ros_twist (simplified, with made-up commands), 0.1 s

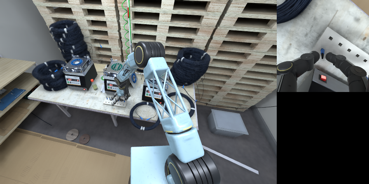R 710 323 67, -1 0 -100, -29 96 0, 13, tips 0 -19 176, 30 119 162, 0 16 178, -30 124 157. Base. Head -2 50. Camera 18 201 989, 65 -2 -76, -4 -100 0

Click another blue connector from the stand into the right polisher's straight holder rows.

twist: {linear: {x: 0.001, y: 0.000, z: -0.004}, angular: {x: 0.00, y: 0.00, z: 0.00}}
gripper: {position: 0.012}
thumb: {thumb_x: 0.000, thumb_y: 0.000, thumb_z: 0.000}
index: {index_x: 0.000, index_y: 0.000, index_z: 0.000}
middle: {middle_x: 0.000, middle_y: 0.000, middle_z: 0.000}
ring: {ring_x: 0.000, ring_y: 0.000, ring_z: 0.000}
cmd_vel: {linear: {x: 0.000, y: 0.000}, angular: {z: 0.00}}
head: {pan: 0.00, tilt: 0.00}
